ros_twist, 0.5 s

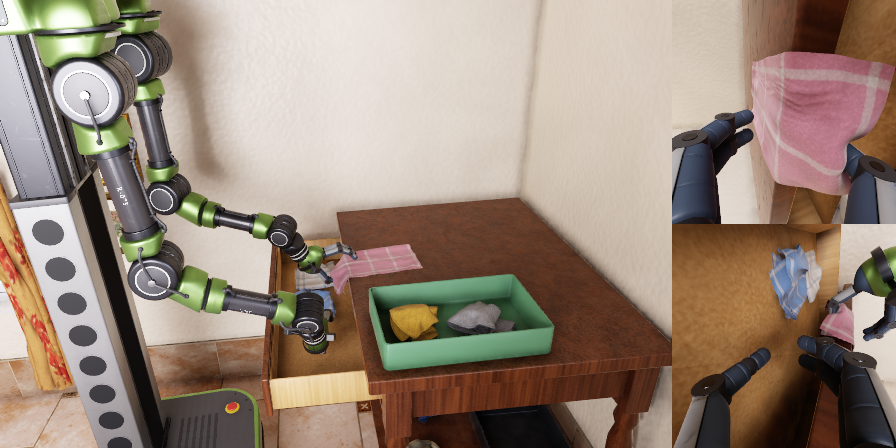R 469 -75 691, 29 84 -47, 16 44 88, 30, tips 0 -24 146, 12 23 146, -12 23 147. L 569 121 756, 93 0 -36, -36 0 -93, 67, tips 0 43 145, 12 -41 146, -12 -41 146. Base. Camera 363 -1187 1542, 12 89 -43, 99 -16 -5

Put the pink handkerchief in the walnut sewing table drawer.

right_twist: {linear: {x: 0.000, y: 0.000, z: 0.000}, angular: {x: 0.00, y: 0.00, z: 0.00}}
right_gripper: {position: 0.030}
right_thumb: {thumb_x: 0.000, thumb_y: 0.000, thumb_z: 0.000}
right_index: {index_x: 0.000, index_y: 0.000, index_z: 0.000}
right_middle: {middle_x: 0.000, middle_y: 0.000, middle_z: 0.000}
left_twist: {linear: {x: -0.020, y: 0.000, z: 0.012}, angular: {x: 0.00, y: 0.00, z: 0.00}}
left_gripper: {position: 0.068}
left_thumb: {thumb_x: 0.000, thumb_y: -0.005, thumb_z: 0.001}
left_index: {index_x: 0.000, index_y: 0.003, index_z: -0.001}
left_middle: {middle_x: 0.000, middle_y: 0.005, middle_z: -0.001}
cmd_vel: {linear: {x: 0.000, y: 0.000}, angular: {z: 0.000}}
